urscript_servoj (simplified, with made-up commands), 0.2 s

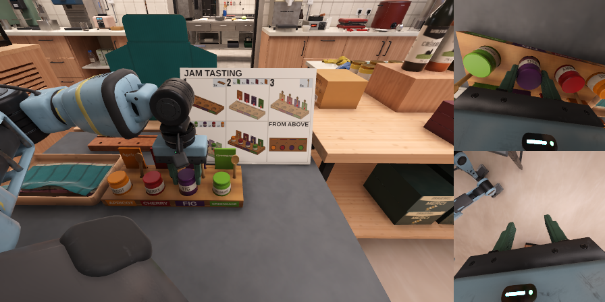R joints -10 104 68 133 113 -99 -9, 358 -330 164, 1 0 -100, 91 -41 1, 60. L joints 130 76 -89 127 95 -95 -89, 406 347 68, -1 1 -100, -64 77 1, 46. Torso joints 285. Base. Head 40 38. Camera 217 56 418, 60 51 -62, 64 -77 0
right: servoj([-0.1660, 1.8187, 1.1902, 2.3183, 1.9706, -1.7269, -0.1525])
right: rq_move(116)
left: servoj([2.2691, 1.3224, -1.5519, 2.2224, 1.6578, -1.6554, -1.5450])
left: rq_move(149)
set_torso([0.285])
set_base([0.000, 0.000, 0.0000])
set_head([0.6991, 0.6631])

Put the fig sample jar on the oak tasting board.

left: servoj([2.2563, 1.3236, -1.5563, 2.2248, 1.6446, -1.6442, -1.5445])
left: rq_move(172)
set_base([0.000, 0.000, 0.0002])
